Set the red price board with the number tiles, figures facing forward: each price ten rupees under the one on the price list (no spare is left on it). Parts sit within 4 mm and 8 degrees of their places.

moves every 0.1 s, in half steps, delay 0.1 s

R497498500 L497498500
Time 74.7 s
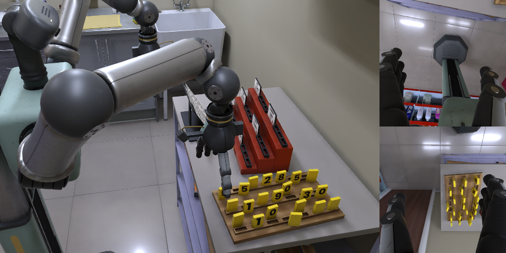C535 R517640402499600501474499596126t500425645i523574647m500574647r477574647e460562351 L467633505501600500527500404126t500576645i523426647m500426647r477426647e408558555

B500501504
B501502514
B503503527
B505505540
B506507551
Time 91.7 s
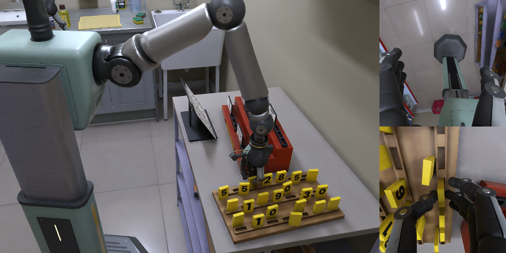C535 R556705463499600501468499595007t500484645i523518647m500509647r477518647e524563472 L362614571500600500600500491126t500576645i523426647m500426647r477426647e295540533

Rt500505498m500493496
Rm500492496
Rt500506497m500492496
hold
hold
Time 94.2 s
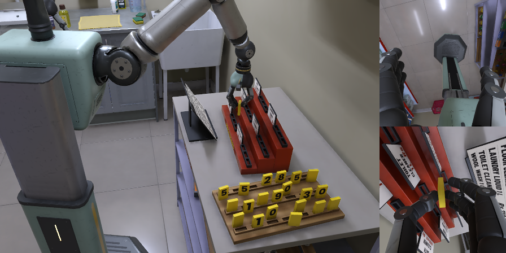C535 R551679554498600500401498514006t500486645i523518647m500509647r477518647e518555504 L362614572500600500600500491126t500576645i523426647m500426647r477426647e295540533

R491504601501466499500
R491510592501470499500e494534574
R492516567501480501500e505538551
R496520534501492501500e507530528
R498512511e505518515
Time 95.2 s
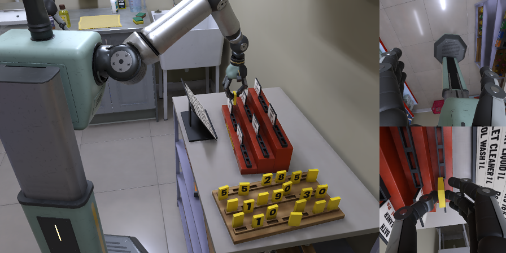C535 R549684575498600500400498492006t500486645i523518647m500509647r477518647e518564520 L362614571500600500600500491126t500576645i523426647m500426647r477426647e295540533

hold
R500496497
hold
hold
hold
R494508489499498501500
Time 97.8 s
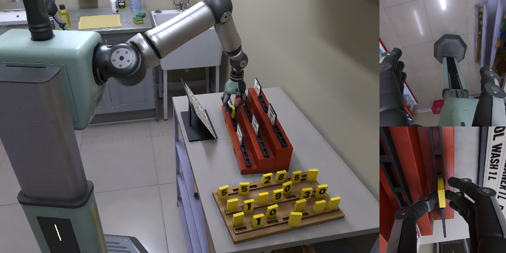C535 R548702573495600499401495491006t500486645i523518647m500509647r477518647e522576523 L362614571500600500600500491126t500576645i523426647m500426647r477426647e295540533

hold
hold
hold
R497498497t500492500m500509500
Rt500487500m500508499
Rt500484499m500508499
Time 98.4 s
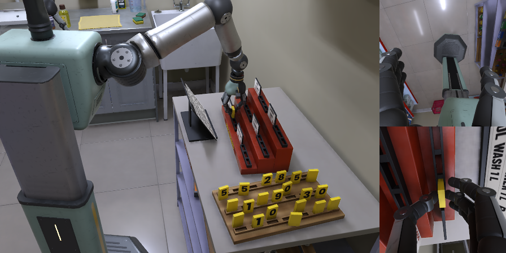C535 R548703573495600499401495491011t500483644i523518647m500512646r477518647e522577524 L362614571500600500600500491126t500576645i523426647m500426647r477426647e295540533

Rt500495500m500507500
Rt500502501m500503501
Rt500507502m500500501
hold
hold
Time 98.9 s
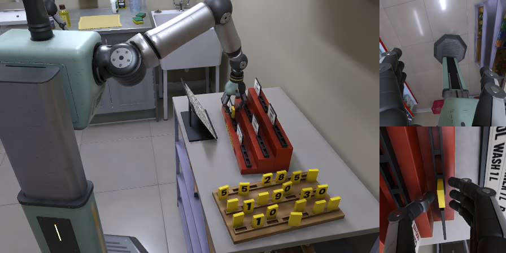C535 R548703573495600499401495491021t500479645i523518647m500519646r477518647e522577524 L362614571500600500600500491126t500576645i523426647m500426647r477426647e295540533

hold
hold
hold
hold
R498478496
R501456493
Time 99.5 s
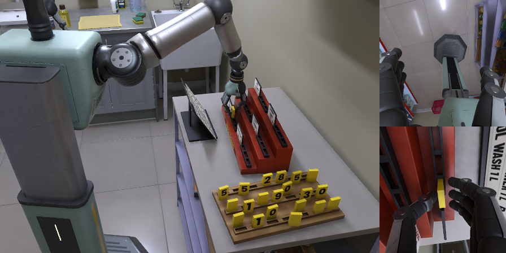C535 R548703573495600499401495491017t500483645i523518647m500518647r477518647e522575523 L362614571500600500600500491126t500576645i523426647m500426647r477426647e295540533

R508432480500510500500
R514418464499520499500
R525422441499524499500
R537440422497526500500
R545460411497528500500e504476443
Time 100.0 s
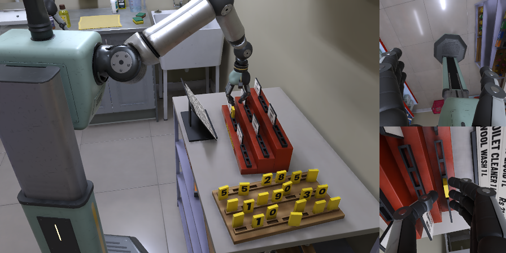C535 R553685564496600500400496506017t500483645i523518647m500518647r477518647e522564508 L362614571500600500600500491126t500576645i523426647m500426647r477426647e295540533

R546474404496528499500
R540482401496528499500
R532486398496528502500
R526490393497528500500
R517492390496528499500
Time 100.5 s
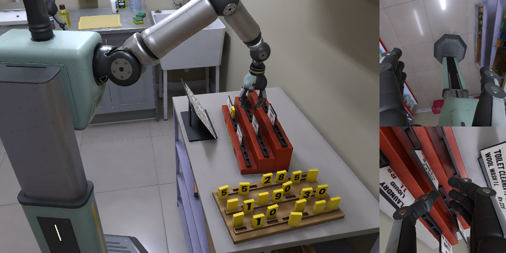C535 R565679537495600498406496533017t500483645i523518647m500518647r477518647e523560490 L362614571500600500600500491126t500576645i523426647m500426647r477426647e295540533

R509496388494528500500
R503498391496526502500e488484451
R496502390497528500500e485484451
R488506390497528500500
R479508390497528500500
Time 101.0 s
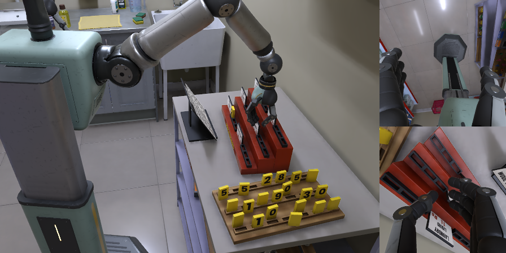C535 R567679510494600496416497554017t500483645i523518647m500518647r477518647e520556477 L362614571500600500600500491126t500576645i523426647m500426647r477426647e295540533

R472510392496528502500
R467512395496528502500
R462514399496528502500
R458518398496528502500
R455518401499526501500
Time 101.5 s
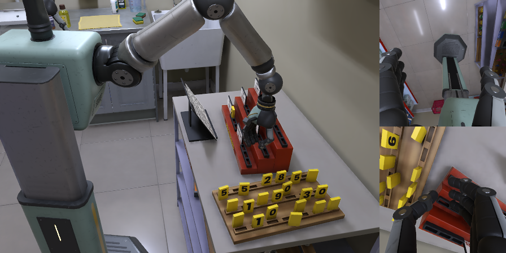C535 R558683478492600495436498577017t500483645i523518647m500518647r477518647e514553460 L362614571500600500600500491126t500576645i523426647m500426647r477426647e295540533

R450520401499528501500
R446520403496528502500
R444522404496528502500
R446524409497528503500
R447528413497526503500
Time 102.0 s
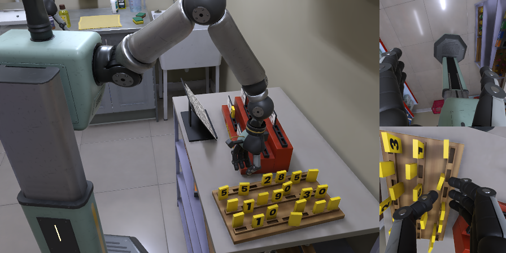C535 R544689452489599495459500591017t500483645i523518647m500518647r477518647e508554448 L362614571500600500600500491126t500576645i523426647m500426647r477426647e295540534

R453528424499522501500e496510480
R464528442499516501500e508510500
R479522467e513512504
R490512485500502500500e507508501
hold
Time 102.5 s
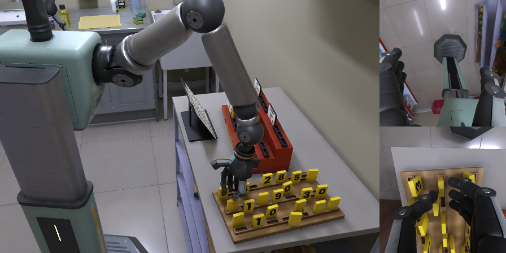C535 R535697436487599496472500596017t500483645i523518647m500518647r477518647e509556446 L362614571500600500600500491126t500576645i523426647m500426647r477426647e295540534

hold
R499498499
R499500499
R501508499500502500500
R504516501499504501500
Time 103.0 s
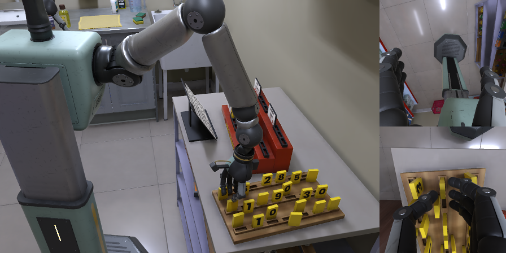C535 R535697436487599497473500596017t500483645i523518647m500518647r477518647e509557445 L362614571500600500600500491126t500576645i523426647m500426647r477426647e295540533

R503526500
R500530500
R497528500
R497520500
R497510497
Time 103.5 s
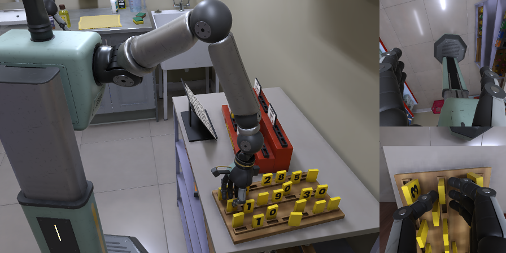C535 R536704437486599496474500597017t500483645i523518647m500518647r477518647e513562445 L362614571500600500600500491126t500576645i523426647m500426647r477426647e295540534

hold
R499498499
hold
Rt500504500m500491500
Rt500503500
Rm500492500
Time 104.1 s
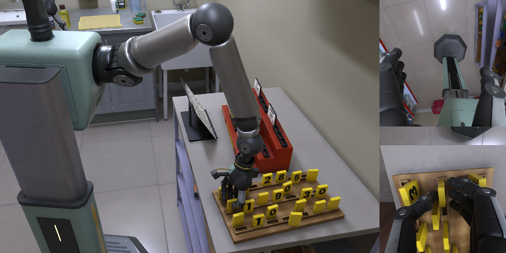C535 R536705436486599496474500597012t500484645i523518647m500514647r477518647e514563445 L362614571500600500600500491126t500576645i523426647m500426647r477426647e295540533

hold
Rt500501499m500494499
Rm500493499
Rt500502498m500491498
Rt500503497m500491497
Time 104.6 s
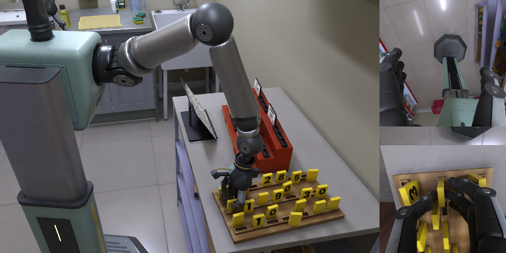C535 R536705437486599496474500597007t500484646i523518647m500509647r477518647e514563445 L362614571500600500600500491126t500576645i523426647m500426647r477426647e295540533

Rt500505497m500491496
Rt500507497m500493496
hold
hold
R499480499
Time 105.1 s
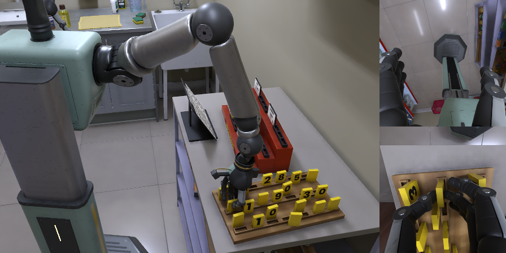C535 R536705437486599496474500597006t500484644i523518647m500508647r477518647e514563445 L362614571500600500600500491126t500576645i523426647m500426647r477426647e295540533

R500458503
R506434511501492499500
R514416524503482500500
R526414540500478500500
R535422557500476500500
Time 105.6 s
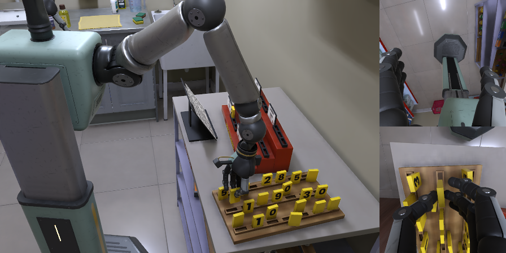C535 R539690440487599496466500594006t500484644i523518647m500508647r477518647e506550451 L362614571500600501600500491126t500576645i523426647m500426647r477426647e295540533

R546436571501474501500
R552452576501474501500
R554466583500474500500
R553472584500474500500
R548476589501474499500
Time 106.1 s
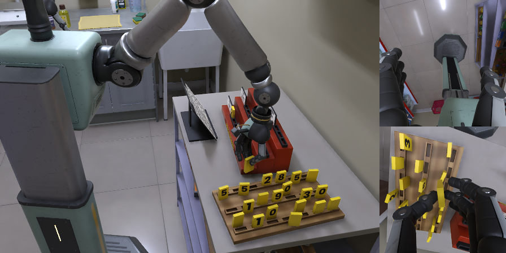C535 R552676461488599492444500583006t500485644i523518647m500508647r477518647e508546464 L362614571500600501600500491126t500576645i523426647m500426647r477426647e295540533

R549476592501474499500
R542480593500474500500
R539482596500474500500
R533482599503474500500
R526484601503474500500
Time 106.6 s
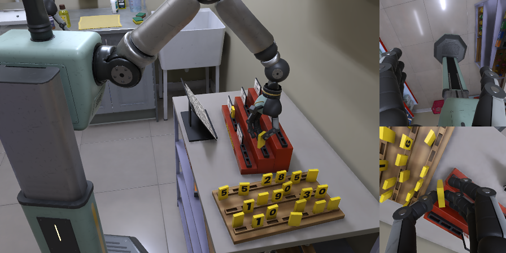C535 R565671488490599489425499566006t500485644i523518647m500508647r477518647e513548478 L362614571500600501600500491126t500576645i523426647m500426647r477426647e295540533

R518488601501474499500
R509492604501474499500
R500494606500472500500e505510568
R492496605500472500500e501508569
R481500603501474499500
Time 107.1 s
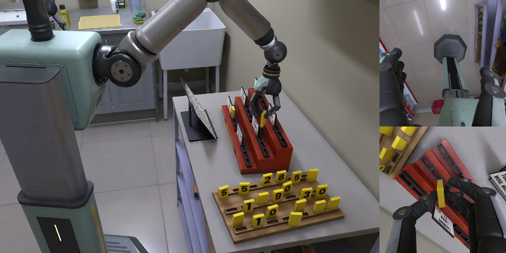C535 R568669517492599487410499545006t500485644i523518647m500508647r477518647e515550496 L362614571500600501600500491126t500576645i523426647m500426647r477426647e295540533

R472504600503474500500e503516547
R464508598501474501500e508522538
R457512594500474500500e507522539
R451520588501474499500e506524541
R448530585503474500500e506530546
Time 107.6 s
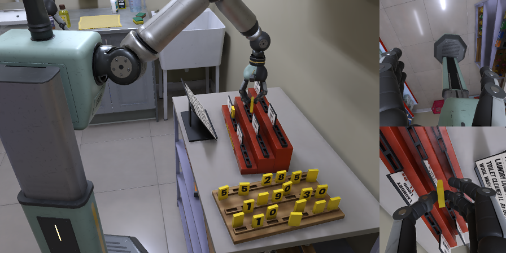C535 R560672545496599486402499521006t500485644i523518647m500508647r477518647e516555508 L362614571500600501600500491126t500576645i523426647m500426647r477426647e295540533

R453548574501474501500e505536556
R461568562500474500500
R473582543501476499500
R484582523503478500500
R492564509501486501500
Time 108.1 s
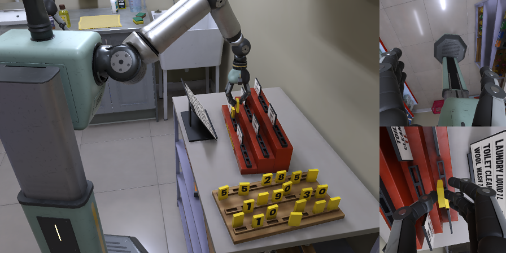C535 R550690562499599486400498497006t500485644i523518647m500508647r477518647e518567522 L362614572500600500600500491126t500576645i523426647m500426647r477426647e295540533

R496542502501494499500
R497518497501498499500
hold
hold
hold
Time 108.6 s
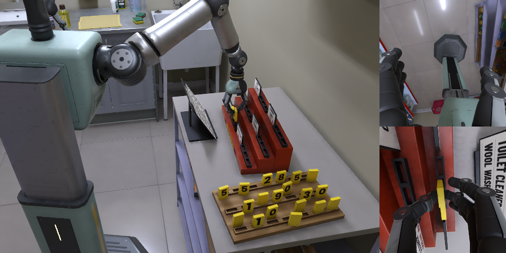C535 R549698563499599486400498492006t500485644i523518647m500508647r477518647e519571525 L362614571500600501600500491126t500576645i523426647m500426647r477426647e295540533

R499498499
R500500500500500506500
R497500500499502510500
R497502500499502507500
R497502500
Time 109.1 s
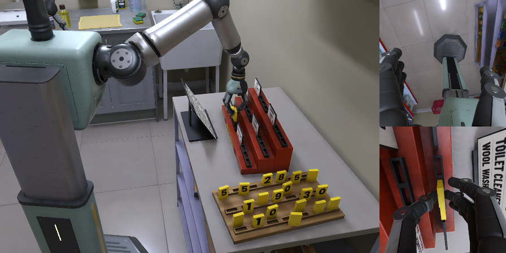C535 R549699563494599485400493493006t500485644i523518647m500508647r477518647e520573525 L362614571500600500600500491126t500576645i523426647m500426647r477426647e295540533

R499504499
R497506497
R497506497
R499506499
R499506499
